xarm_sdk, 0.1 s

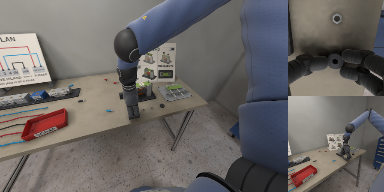R 501 -46 9, 4 0 -100, -100 -5 -4, 19, tips 0 -24 159, 15 18 160, -15 17 160. Base. Head -14 40. Camera 137 -24 434, 74 -18 -64, -24 -97 0
arm.set_servo_cartesian([500.6, -45.9, 9.2, -177.9, 0.1, -87.0])
arm.set_gripper_position(106)
arm.move_thumb(0.0, -23.7, 159.1)
arm.move_index(15.2, 18.3, 159.5)
arm.move_middle(-15.2, 17.3, 159.7)
base.move(0.0, 0.0, 0.0)
head.move(-14.1, 39.9)

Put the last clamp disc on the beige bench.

arm.set_servo_cartesian([500.6, -45.2, 6.1, -177.9, 0.2, -87.0])
arm.set_gripper_position(110)
arm.move_thumb(0.0, -24.7, 159.1)
arm.move_index(15.2, 19.2, 159.5)
arm.move_middle(-15.2, 18.3, 159.7)
